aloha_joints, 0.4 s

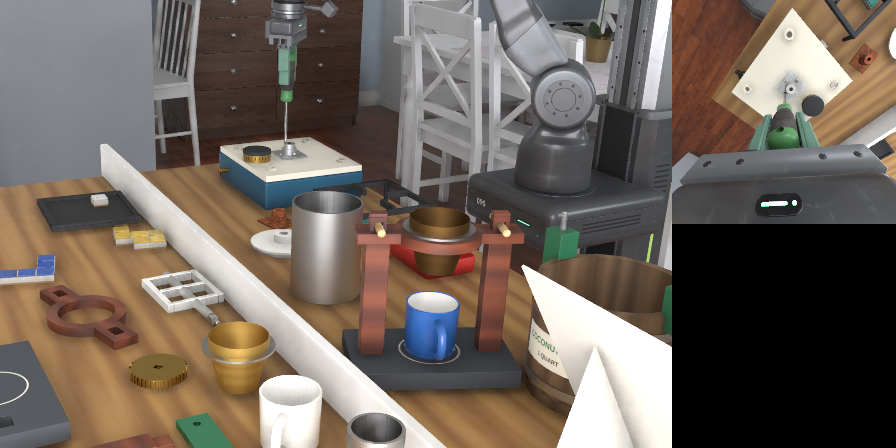R joints 40 38 72 0 70 4, 440 -400 1010, 0 -1 -100, 69 73 0, 33. Torso joints 453. Base. Camera 1314 1323 1403, -47 -81 -34, -87 49 4
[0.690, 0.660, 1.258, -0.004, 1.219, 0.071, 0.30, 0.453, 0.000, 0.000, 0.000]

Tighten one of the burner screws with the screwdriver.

[0.688, 0.658, 1.268, -0.002, 1.213, 1.029, 0.00, 0.453, 0.000, 0.000, 0.000]
